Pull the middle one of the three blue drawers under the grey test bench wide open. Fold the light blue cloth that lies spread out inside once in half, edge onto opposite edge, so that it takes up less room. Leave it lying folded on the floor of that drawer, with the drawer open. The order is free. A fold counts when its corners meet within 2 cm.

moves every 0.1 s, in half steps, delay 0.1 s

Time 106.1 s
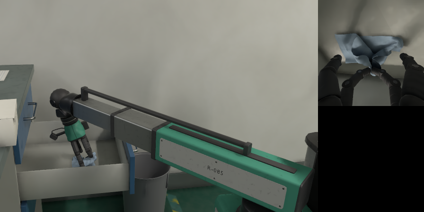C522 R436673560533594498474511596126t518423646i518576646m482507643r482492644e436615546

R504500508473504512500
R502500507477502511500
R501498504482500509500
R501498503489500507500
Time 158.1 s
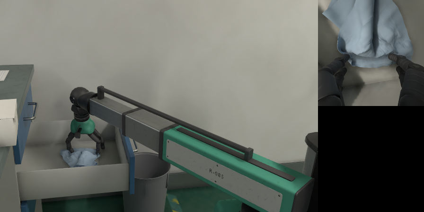C522 R429680588500599516400499502098t519436645i518551645m482572647r482429647e447620561

Rt500518502i500502502
Rt500523503i500490503
Rt499520502i500490503
Rt499520501
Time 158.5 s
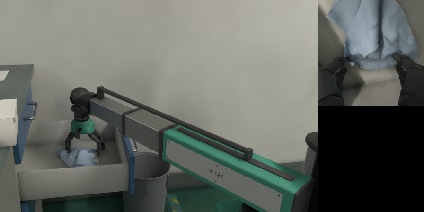C522 R429680588500599517400500502097t519445645i518558645m482572647r482429647e447620560

Rt500514501i500492502
Rt500513501i500491502
hold
Rt500510500
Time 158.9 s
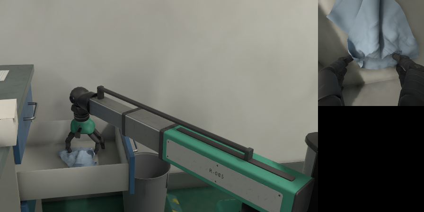C522 R429680588501599516400500502089t518454646i518558646m482572647r482429647e447620561

hold
hold
hold
R496500501
R496490501e500488494
